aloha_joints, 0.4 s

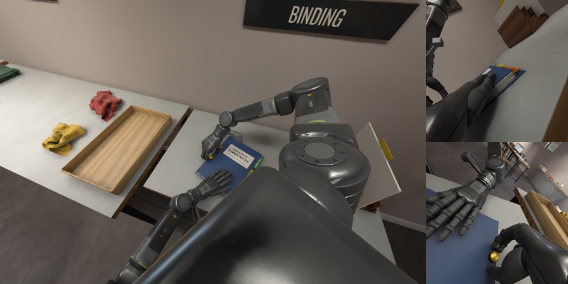R joints 63 69 -101 96 121 -40 -84, 343 -298 817, 0 0 -100, 11 99 0, 29, tips 15 25 124, 24 69 125, 7 69 125, -10 40 66, -22 39 60. L joints 18 3 -72 76 -106 30 116, 208 -227 742, -3 -45 -89, 7 89 -45, 28, tips 51 -105 74, 27 -143 97, 4 -153 102, -18 -145 97, -40 -123 85. Torso joints 371. Base. Head -41 53. Camera 46 -49 1456, 45 -39 -80, -65 -76 0
[0.317, 0.054, -1.252, 1.324, -1.856, 0.520, 2.019, 0.30, 0.051, -0.105, 0.074, 0.027, -0.143, 0.097, 0.004, -0.153, 0.102, -0.018, -0.145, 0.097, -0.040, -0.123, 0.085, 1.108, 1.199, -1.770, 1.670, 2.119, -0.701, -1.462, 0.31, 0.015, 0.025, 0.124, 0.024, 0.069, 0.125, 0.007, 0.069, 0.125, -0.010, 0.040, 0.066, -0.022, 0.039, 0.060, 0.371, 0.000, 0.000, 0.000, -0.714, 0.923]

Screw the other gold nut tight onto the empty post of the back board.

[0.329, 0.040, -1.275, 1.282, -1.958, 0.543, 2.108, 0.14, 0.050, -0.104, 0.076, 0.027, -0.132, 0.108, 0.004, -0.138, 0.116, -0.017, -0.139, 0.103, -0.040, -0.123, 0.085, 1.104, 1.199, -1.767, 1.662, 2.125, -0.704, -1.471, 0.20, 0.015, 0.030, 0.124, 0.024, 0.063, 0.125, 0.007, 0.062, 0.125, -0.010, 0.040, 0.066, -0.022, 0.039, 0.060, 0.371, 0.000, 0.000, 0.000, -0.711, 0.923]
